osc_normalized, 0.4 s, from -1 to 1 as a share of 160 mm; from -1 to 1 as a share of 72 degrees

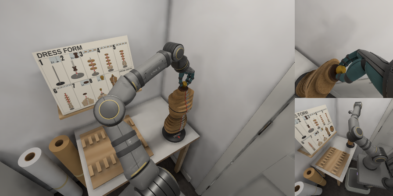R 262 -427 421, 1 0 -100, -32 -95 0, 21, tips 10 18 104, 20 51 105, 6 52 106. Base. Camera -2 99 829, 52 -52 -67, -71 -71 0

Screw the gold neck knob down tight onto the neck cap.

[-0.008, 0.005, 0.000, -0.002, 0.004, -0.385, 0.85, -0.004, -0.051, 0.014, 0.006, 0.025, 0.009, 0.000, 0.031, 0.011, 0.000, 0.000, 0.000]
